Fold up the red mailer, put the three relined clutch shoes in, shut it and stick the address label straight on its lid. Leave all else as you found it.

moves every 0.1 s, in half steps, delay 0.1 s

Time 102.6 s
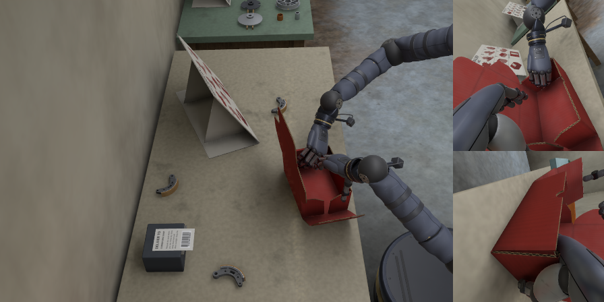C543 R544806555442581496508500400006t515535624i520555625m505557625r488559621l473557609e627752632 L558775504478597511534518408096t515512623i521394624m504394625r487393622l473399604e627773434

L521492434510474493500i500513501m500512500r500512500l500505502
L527490412514464492500t500496500i500510500m500510500r500511500l500504502e572506455
L530492399516460491500t500498500i500504500m500505500r500505500e589506454
L530496395518464492500t500498500i501500500m499500500r500503500e597502457
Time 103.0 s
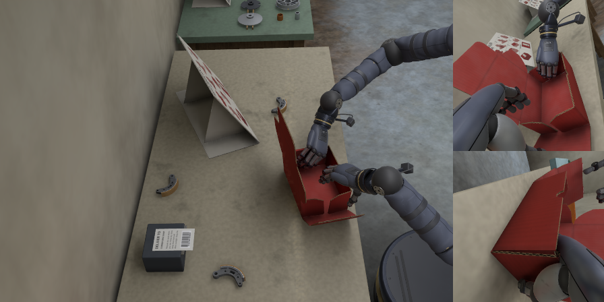C543 R544806555442581495508500400006t515535624i520555625m505557625r488559621l473557609e627752632 L562773491480597514551523417073t515496625i521409626m504407625r488407622l473407608e638774427

Rl499499500 L528508394520474500500t500490500i500502500m500501500e609500465
L522524396519484509500t500498500i500501500e616502480
L518540411519494513500t500494500i500505500m500504500e604504498
L513552431515498515500t500505500i500500499m500501500
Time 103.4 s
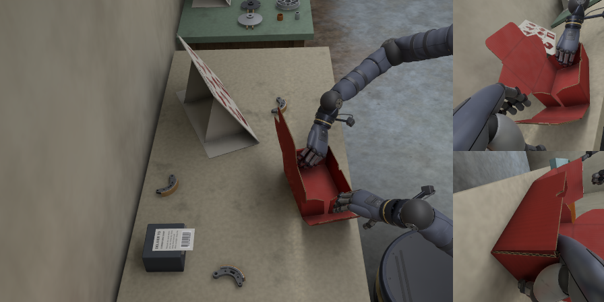C543 R544806555442581495508500400006t515535624i520555625m505557625r488559621l472557610e627752632 L568775469476594524566534433065t515491625i521411626m504410625r488410622l473409608e661774420

L506562458509498511500i500499500
L502564484505500507500
L499552503503500503500
L498536516503500501500
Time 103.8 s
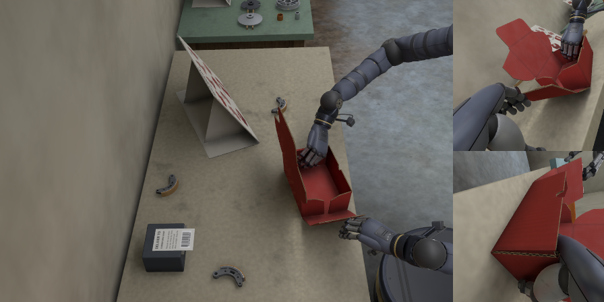C543 R544806555442581495508500400006t515535624i520555625m505557625r488559621l472557610e627752632 L570786459467589532563546437069t515495625i521411625m504411625r488410622l473409609e674776423

L494514536501500502500
L488500553
Rt498510497l501498500 L487488560500504500500
L486482558501508502500
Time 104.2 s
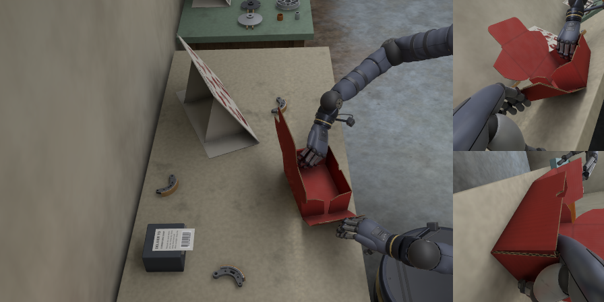C543 R544806555442581496508500400006t515535624i520555625m505557625r488559621l472557610e627752632 L569791466466588533563547438070t515495625i521411625m504411625r488410622l473409609e674779428

L487472554503514503500e461510511
L485464550506520504500e450506507
L483468551509526505500e444502503
L479476553510532507500e440500507
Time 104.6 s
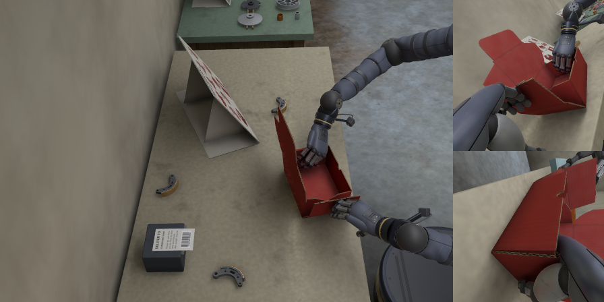C543 R544806555442581495508500400006t514535624i520555625m505557624r488559621l473556610e627752632 L566785478469587538555550433069t515495625i521411626m504411625r488410622l473409609e665781430

L478484555512534508500
L477492558512534508500
L477502558513532505500
L477508558513530505500
